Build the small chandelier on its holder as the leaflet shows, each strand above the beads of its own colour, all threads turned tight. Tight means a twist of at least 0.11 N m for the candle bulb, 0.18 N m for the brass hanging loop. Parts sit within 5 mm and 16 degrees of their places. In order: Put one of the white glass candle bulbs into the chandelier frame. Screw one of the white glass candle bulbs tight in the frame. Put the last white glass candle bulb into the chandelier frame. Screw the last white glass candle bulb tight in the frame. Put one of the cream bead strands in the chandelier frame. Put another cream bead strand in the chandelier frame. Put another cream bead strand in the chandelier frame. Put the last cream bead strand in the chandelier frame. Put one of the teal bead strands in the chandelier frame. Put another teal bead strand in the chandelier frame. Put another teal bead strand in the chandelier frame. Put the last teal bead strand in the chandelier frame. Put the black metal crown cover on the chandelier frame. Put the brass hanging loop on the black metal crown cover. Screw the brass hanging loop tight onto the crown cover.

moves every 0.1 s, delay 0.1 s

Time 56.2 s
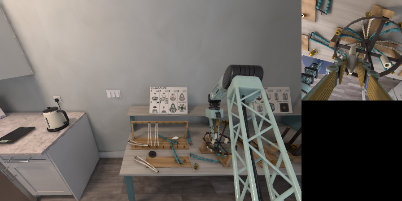C525 R646670425503592461599502512033e605526368

R500500501502497498500
R499499500501483499500
R498499499501467499500
R497500500501458499500
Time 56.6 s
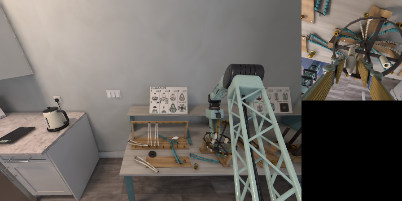C525 R647670425507592463598500519042e603524367

R498499499501455499500
R498499499500455499500
R498499498500456499500
R498499498500456499500
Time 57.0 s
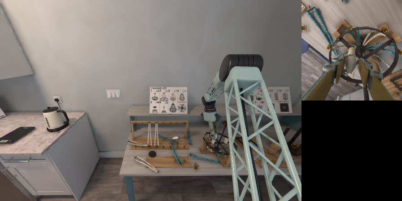C525 R646671425527593474569500572042e593514363

R499499497501456500500
R499499497501456500500
R500499497501456500500
R500500497500456501500
